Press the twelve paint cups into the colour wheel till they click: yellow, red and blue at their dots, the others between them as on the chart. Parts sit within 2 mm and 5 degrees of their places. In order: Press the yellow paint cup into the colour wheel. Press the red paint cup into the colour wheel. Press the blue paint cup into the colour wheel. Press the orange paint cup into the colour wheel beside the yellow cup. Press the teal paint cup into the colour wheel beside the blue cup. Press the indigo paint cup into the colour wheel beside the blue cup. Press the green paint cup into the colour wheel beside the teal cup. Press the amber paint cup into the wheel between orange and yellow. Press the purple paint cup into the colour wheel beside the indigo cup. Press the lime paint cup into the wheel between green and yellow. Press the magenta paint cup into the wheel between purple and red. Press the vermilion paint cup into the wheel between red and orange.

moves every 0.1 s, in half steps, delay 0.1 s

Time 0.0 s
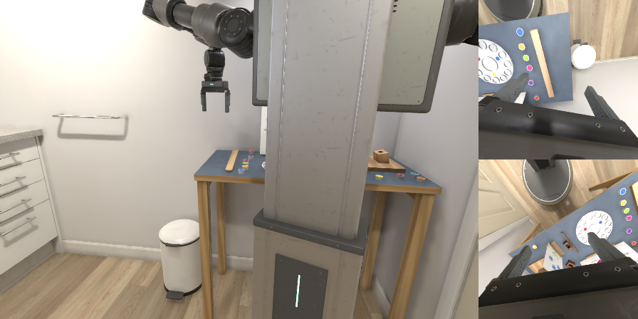C516 R578507468500600500411500546110e636415458 L474526531500600500411500546110e431433494

hold
R500504500 L500504500
R500516500e500516500 L500516500e500516500
R500532500e501534498 L500532500e500534500
R500548500e500548500 L500548500e500548500
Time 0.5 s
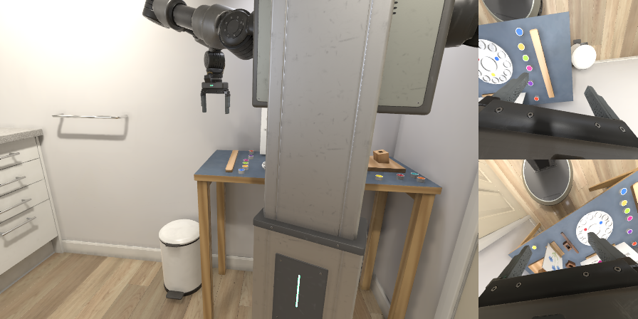C516 R578511468500600500411500546110e635419459 L474529531500600500411500546110e431436494

R502556501e500552504 L500554500e501550503
R500554500e500550504 L500554500e501548503
R500548500e499546502 L501548498e499546502
R501540498e501542498 L501540498e500544500
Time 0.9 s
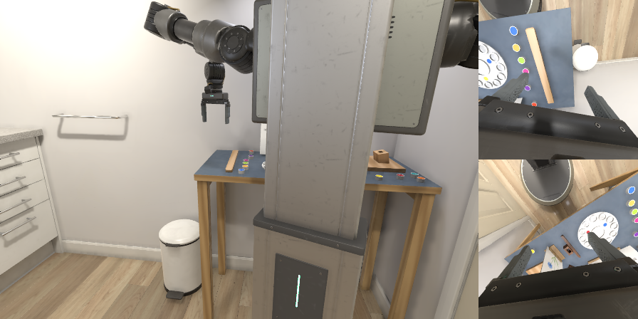C516 R578521468500600500411500546110e635429459 L474540531500600500411500546110e431446495

R501540498e501542498 L501540498e500544500
R501542498e501542498 L502540501e500542500
R500540500e501540498 L502538501e501540498
R500528500e503532495 L500528500e500534496
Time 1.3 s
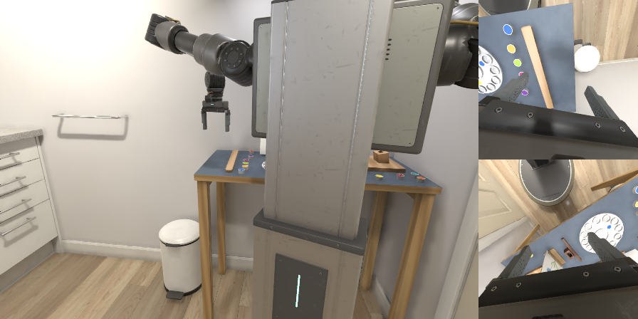C516 R578530468500600500411500546110e635438459 L474548531500600500411500547110e431455495

hold
hold
hold
hold
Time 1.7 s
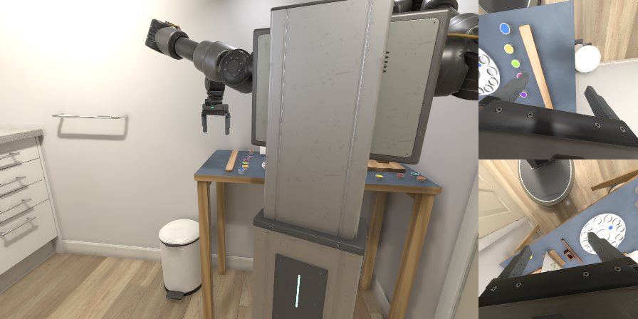C516 R578531468500600500411500546110e636440458 L474550531500600500411500547110e431457494

hold
hold
L500500500 B500500502
B500500506
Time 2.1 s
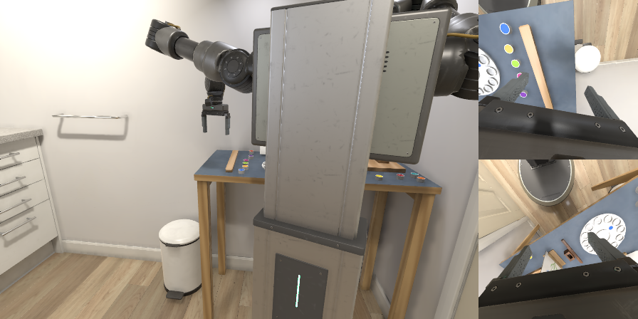C516 R578531468500600500411500546110e635440458 L473550531500600500411500546110e431457494

B500500511
R500500500 B500500518
B500500524
L498500499 B500500529
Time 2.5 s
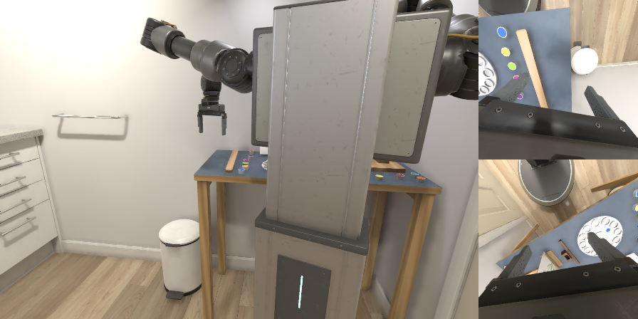C516 R574531470500600500409500542110e632440462 L467550527500600500409500542110e426457488

B500500534
L499500497 B500500540
B500500546
R498500499 B500500550
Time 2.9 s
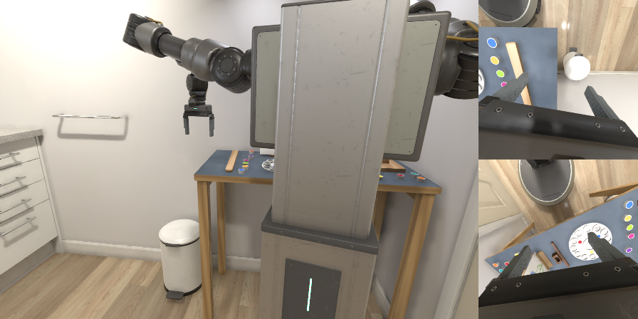C516 R565531472500600500405500531110e624440471 L452550516500600500405500531110e416457473

L498500499 B500500555
B500500559
B500500564
B500500567
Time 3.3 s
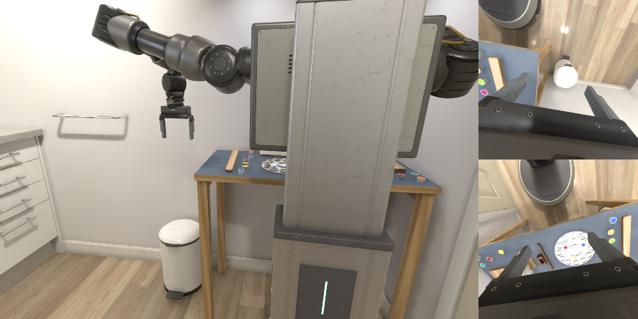C516 R552531473500600500401500514110e609440483 L432550497500600500401500514110e404457448

R500500500 B500500572
B500500575
L499500497 B500500577
B500500579
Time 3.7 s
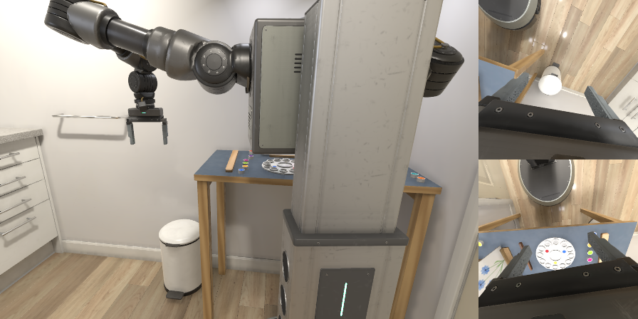C516 R534532471500600500400500492110e588440493 L412550468500600500400500492110e396458414

B500500581
B500500584
B500500586
B500500587
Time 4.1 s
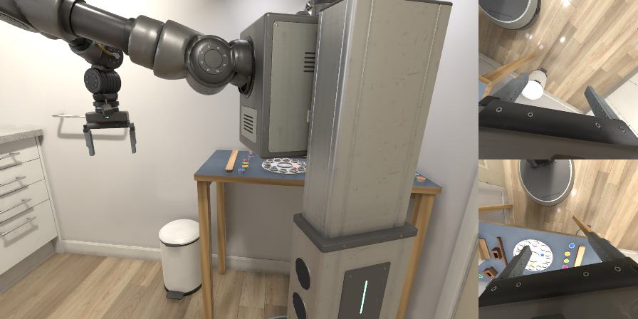C516 R515532464500600500405500468110e562440499 L398550431500600500405500468110e396458375

B500500587
B500500588
B500500588
B500500586
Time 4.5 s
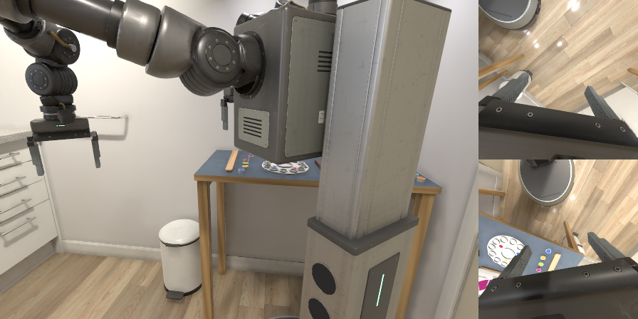C516 R498531452500600500417500444110e535440498 L393550390500600500417500444110e406458335

B500500585
B500500584
B500500583
B500500581
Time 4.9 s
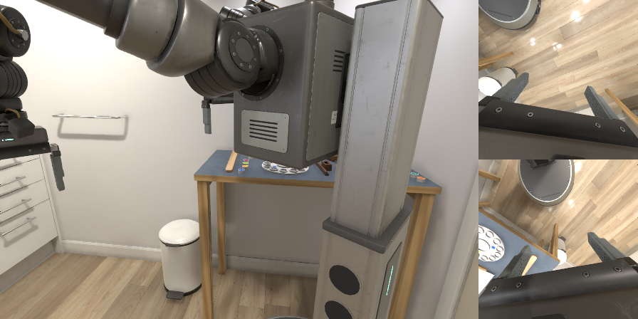C516 R485532437500600500434500425110e509440491 L399550351500600500433500425110e425458300

B500500578
B500500574
B500500571
B500500568
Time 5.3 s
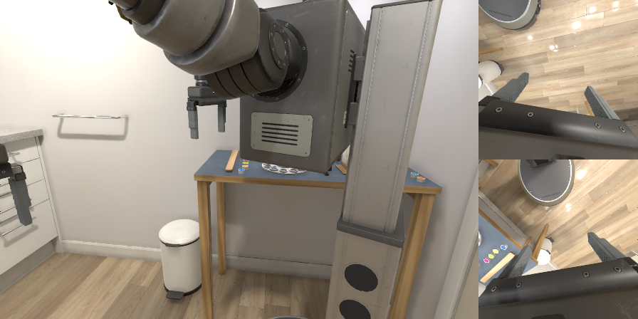C516 R477531421500600500452500412110e488440479 L413550318500600500452500412110e449458275

B500500564
B500500560
L499498502 B500500556
B500500551
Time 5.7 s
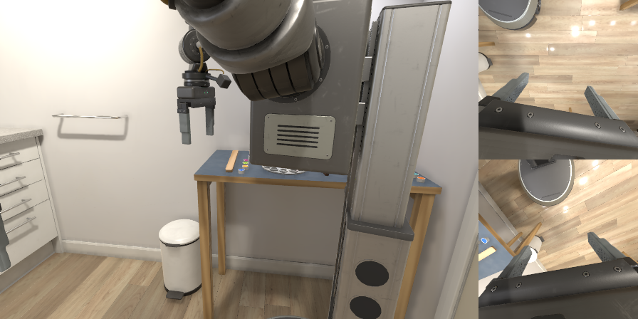C516 R474531407500600500469500405110e474440466 L429550294500600500468500405110e472458258

B500500546
B500500541
L499500502 B500500536
B500500530
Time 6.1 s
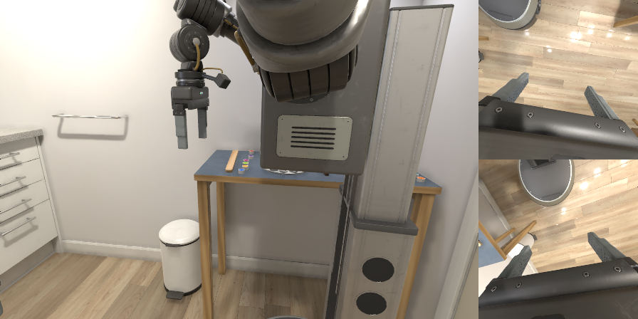C516 R472531397500600500481500402110e466440455 L442550279500600500481500402110e490457249

B500500524
B500500518
R501500503 B500500513
L498498504 B500500507
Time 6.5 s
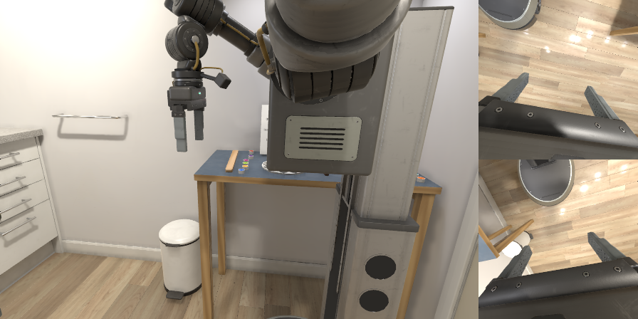C516 R472531393500600500486500401110e462440450 L449550273500600500486500401110e498457246

B503500502
R499500502 L499500502 B512500500
B524500499
B537500499
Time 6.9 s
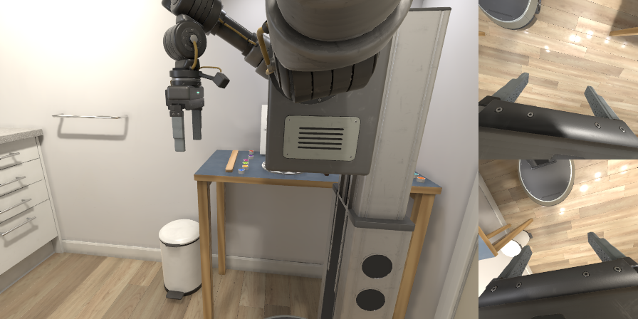C516 R469531393499600500487500401110e457440451 L445550274499600500487500401110e494457247

B547500499
B556500500
B562500500
B564500500
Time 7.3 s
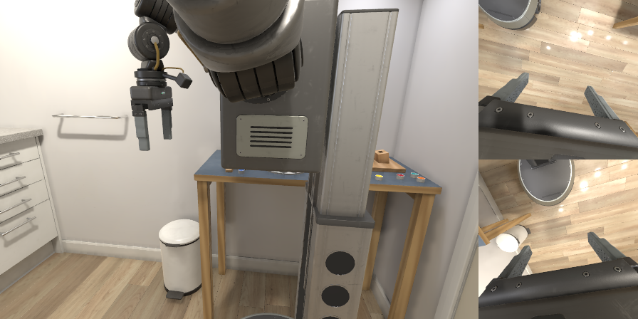C516 R445531397500600500487500401110e434440454 L421550277500600500487500401110e471457250

B563500500
B560500500
B555500500
B547500500
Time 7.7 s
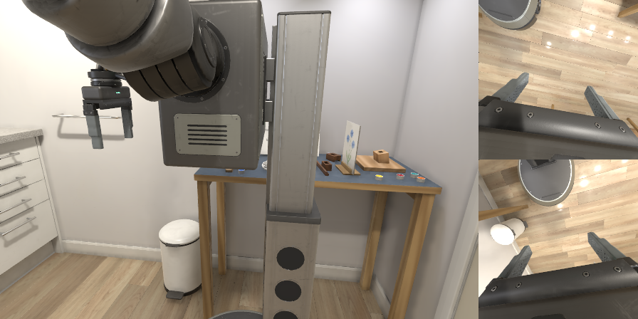C516 R419532400500600500487500401110e409440457 L395550280500600500487500401110e445457253

B536500500
B523500500
B510500500
B502500497
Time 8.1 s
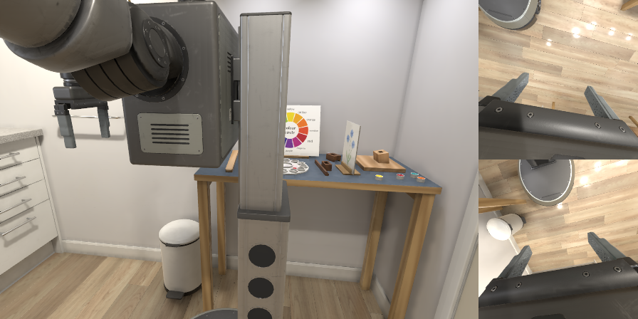C516 R407532402500600500487500401110e398440459 L384550282500600500487500401110e434457255

B499500492
B500500485
B500500479
B500500473
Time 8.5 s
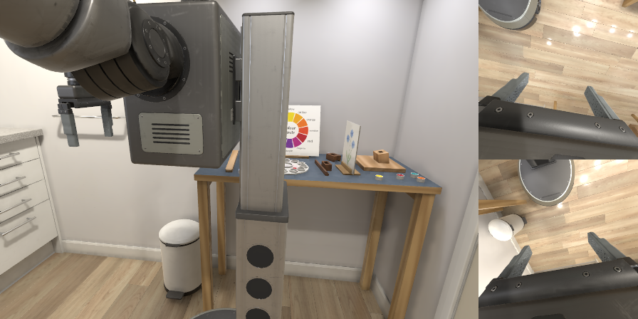C516 R409531404500600500483500401110e400440462 L380550286500600500483500401110e429457257

B500500466
R504498502 L501498503 B500500460
L501498503 B500500456
B500500450
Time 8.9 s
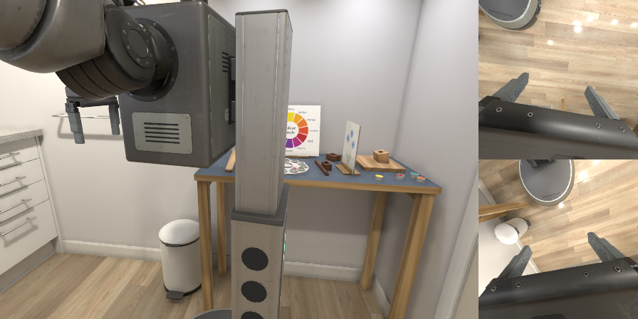C516 R409531413500600500472500404110e408440472 L368550299500600500472500404110e412457265

L499500502 B500500445
B500500439
B500500435
L501498503 B500500432
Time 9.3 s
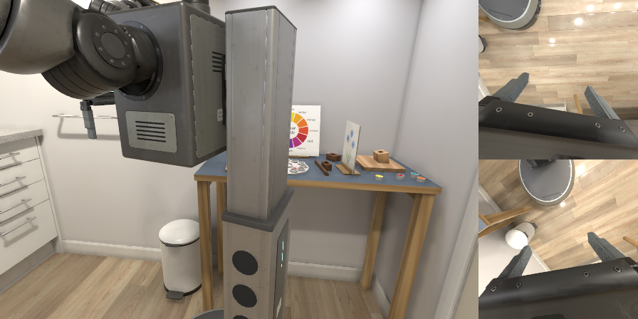C516 R412531427500600500455500410110e421440485 L351550322500600500455500411110e389457280

R501500503 B500500428
B500500424
B500500421
B500500419
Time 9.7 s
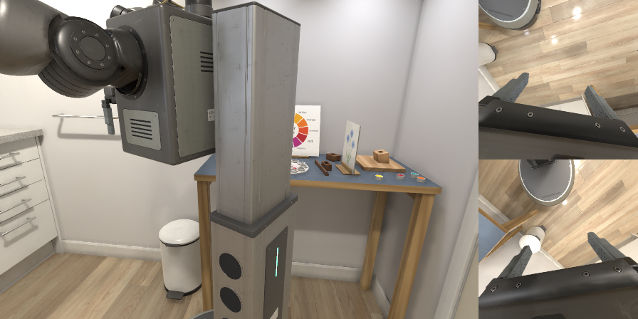C516 R420532444500600500437500423110e441440498 L337550354500600500437500423110e364457305

B500500417
B500500415
B500500414
B500500413
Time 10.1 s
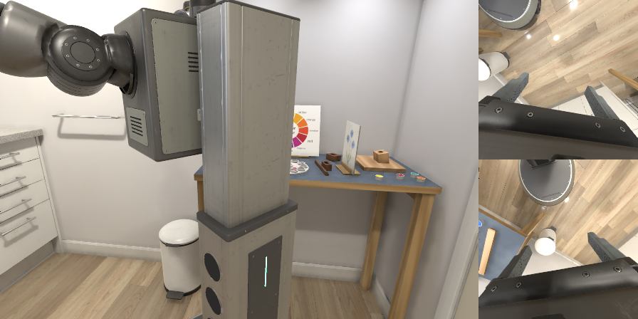C516 R432531459500600500419500441110e466440506 L330550393500600500419500441110e344457339

B500500412
L502498501 B500500413
B500500415
B500500416
